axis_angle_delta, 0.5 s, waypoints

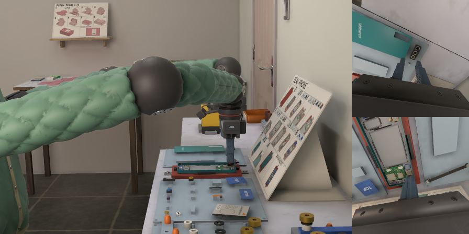R 669 406 857, 0 0 -100, -20 98 0, 0. L 639 605 889, 2 -4 -100, 92 38 0, 28. Camera 856 -1072 1269, -23 96 -19, 97 23 -3

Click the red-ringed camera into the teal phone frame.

right position: -0.1 -0.1 -1.2
left position: 0.0 0.0 0.0
